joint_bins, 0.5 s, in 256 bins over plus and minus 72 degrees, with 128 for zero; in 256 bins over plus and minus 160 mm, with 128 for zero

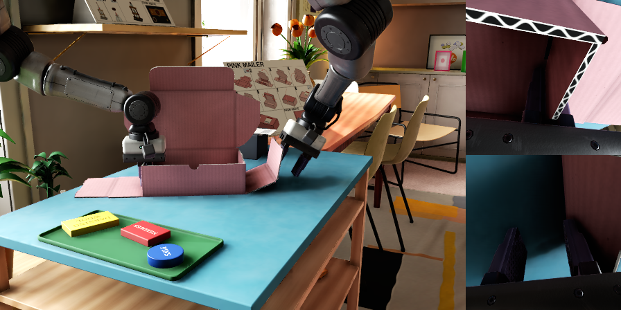R joints 13 43 -41 70 80 -66 -17, 376 -353 44, -14 45 -88, -26 84 47, 44. L joints 27 10 -89 80 28 -73 97, 277 -27 17, 1 0 -100, -29 96 0, 3. Torso joints 553. Base. Camera -698 -441 341, 95 20 -25, 20 -98 0

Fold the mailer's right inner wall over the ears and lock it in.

123 127 132 141 140 122 132 122 128 128 128 128 128 128 128 0 128 128 128 128
